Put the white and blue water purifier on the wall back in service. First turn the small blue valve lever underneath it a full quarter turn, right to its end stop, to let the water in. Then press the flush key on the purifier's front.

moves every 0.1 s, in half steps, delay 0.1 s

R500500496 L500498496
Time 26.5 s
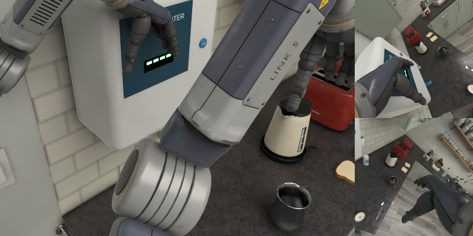C537 R549566352500600500573500569096t515488623i521606624m504606625r487607622l472604602e496579315 L489581400500600500428500431096t515512623i521394624m504394625r487393622l472396602e416585394

Lt507496501i500497499m500499500
Lt537474501i501491496m500491499r500496499
R500498494 Lt557443487i503475486m500478495r499487495l497496497
Lt548419466i505470479m500462483r497472485l494491493
Lt508414454i504473478m500466480r496470480l490484486
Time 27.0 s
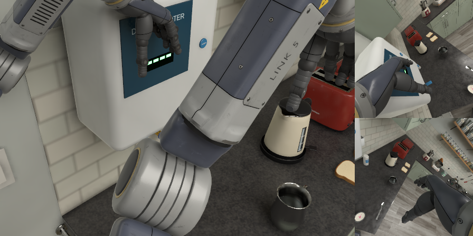C537 R550566352500600500573500569096t515488623i521606624m504606625r487607622l472604602e496579315 L489581400500600500428500431088t554486623i522384620m504383624r487387620l471395602e416585394

Lt485441465i503485485m500479484r496480485l491484485
Li501495495r498491492l495493493
Lt488492497i499500500m500499499l498498497
Lt495506506i493524518m500521514r500508507l499502501
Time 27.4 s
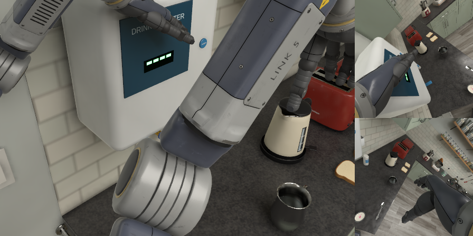C537 R550566352500600500573500569096t515488623i521606624m504606625r487607622l472604602e496579315 L489581400500600500428500431031t563401577i526360602m504348604r483357600l462380589e416584394

Lt493521511i491558526m500574518r502551521l502523512
Lt484535510i493578518m502600483r506591500l510562506
Lt472543500i497561505m502576454r507585459l515574475
Lt474534493m503531457r504546447l511548456
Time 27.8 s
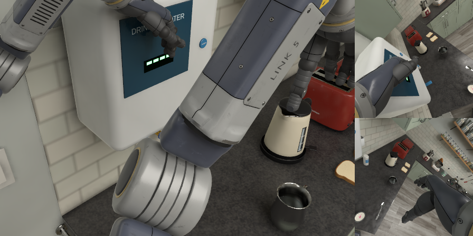C537 R550566352500600500573500569096t515488623i521606624m504606625r487607622l472604602e496579315 L489581400500600500428500431000t546425588i516429629m504442607r488435612l469431604e416584394

Lt483521496i501511498l507515468
Lt492509498i501504499m500501494l503501487
Lt495503497m500500498l501500495
R498502496 L500502496t497502498i500503499r500500499
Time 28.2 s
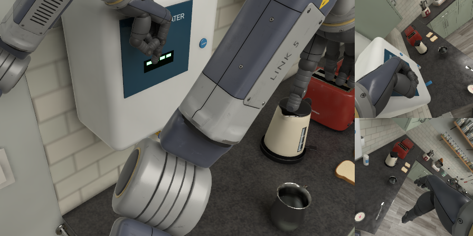C537 R550566352500600500573500569096t515488623i521606624m504606625r487607622l472604602e496579315 L489581400500600500428500431000t525453583i517448626m506456575r490460567l477462563e416584394

R498508496e502510500 L498508494i500503499e502510500
R500518496e502520498 L498518496t499501499e502520500
R500528496e504528498 L500526496e502528500
R500536496e502536500 L500534496e502536500
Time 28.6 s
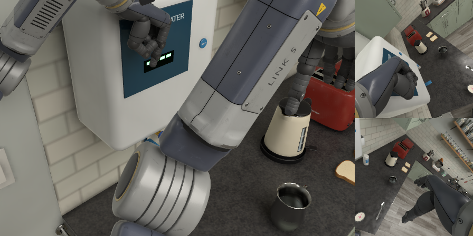C537 R549569352500600500573500569096t515488623i521606624m504606625r487607622l472604602e496583315 L489584400500600500428500431000t522455581i517452625m506456574r490460566l478462560e416589394

R500544494e502544502 L500542496e502544500
R500548496e500548502 L500548496e500548502
R498542496e502544500 L500542496e502544500
R498540496e502542500 L498540496e502542500
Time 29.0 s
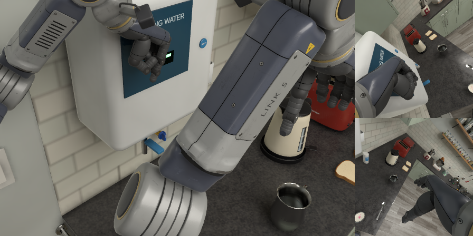C537 R550578352500600500573500569096t515488623i521606624m504606625r487607622l472604602e496591316 L489593400500600500428500431000t521456580i517452625m506456574r490460566l478462560e416596395

R500540494e502540500 L498538494e502542500
R500536494e502538498 L500536496e502538500
R498536496e504538498 L500538496e502540500
R500540496e502542500 L500540496e502542500
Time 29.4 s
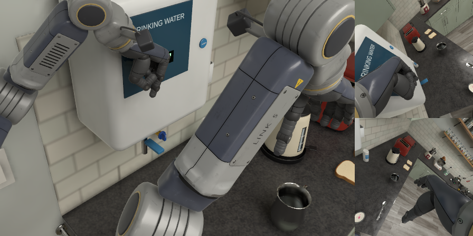C537 R549587352500600500573500569096t515488623i521606624m504606625r487607622l472604602e495600316 L489602400500600500428500431000t521456580i517452625m506456574r490460566l478462560e416605395

R500538496e502538500 L500536496e502538500
R500534496e502534498 L500532496e502536500
R498534494e504536498 L500534496e504536498
R498538494e504540498 L500538494e502542500
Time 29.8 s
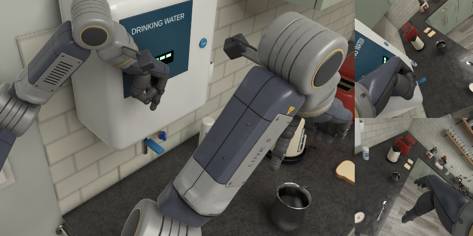C537 R550596352500600500573500569096t515488623i521606624m504606625r487607622l472604602e496610316 L489611400500600500428500431000t521456580i517452625m506456574r490460566l478462560e416615395

R500542496e502542500 L500542494e502544500
R500540496e502540500 L500540496e502542500
R500538496e502538500 L498536498e502538500
R500534496e502536498 L498534496e502536500
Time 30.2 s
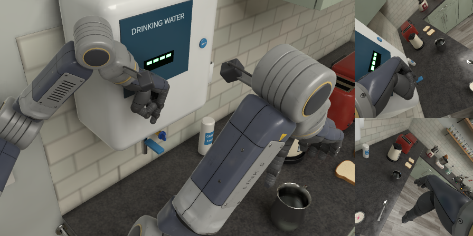C537 R549605352500600500573500569096t515488623i521606624m504606625r487607622l472604602e496619316 L489620400500600500428500431000t521456580i517452625m506456574r490460566l478462560e416624395

R500538496e502538498 L498536496e502540500
R500542496e502544500 L500542496e502544500
R500538496e504540500 L500538496e502540500
R500534496e502536500 L500534496e502536500
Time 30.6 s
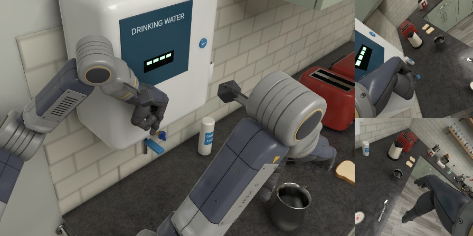C537 R550613352500600500573500569096t515488623i521606624m504606625r487607622l472604602e495626316 L489628400500600500428500431000t521456580i517452625m506456574r490460566l478462560e416631395

R498532494e502532498 L500530496e502532498
R498538496e502540498 L500536496e502540500
R500540496e502540498 L500538496e502542500
R500540496e504540498 L500538496e502542500
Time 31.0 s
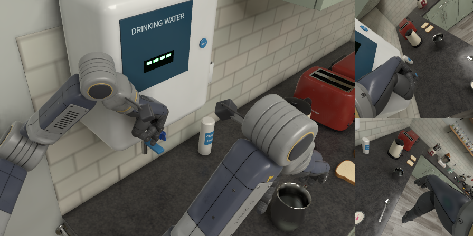C537 R549622352500600500573500569096t515488623i521606624m504606625r487607622l472604602e496636316 L489637400500600500428500431000t521456580i517452625m506456574r490460566l478462560e416641395

R500534496e504536496 L500534496e504538498
R500526496e504528496 L500528496e504532498
R500516496e504518498 L500516496e504522498
R500508494 L498506496
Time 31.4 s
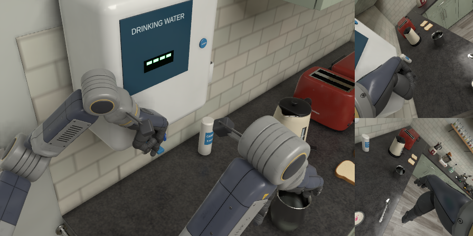C537 R550628352500600500573500569096t515488623i521606624m504606625r487607622l472604602e496641315 L489644400500600499428500431000t521456580i517452625m506456574r490460566l478462560e416647394

hold
hold
hold
R498504498 L516510502506502506500
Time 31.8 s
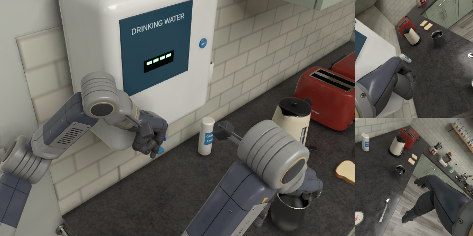C537 R550629352500600500573500569096t515488623i521606624m504606625r487607622l472604602e496642315 L489644400500600500428500431000t521456580i517452625m506456574r490460566l478462560e416648394

R500508498 L532520511514504514500e516484492
R500510496 L548528517520506519500e528476489
R502510494 L553534523523508523500
R500504496 L553538525525510525500
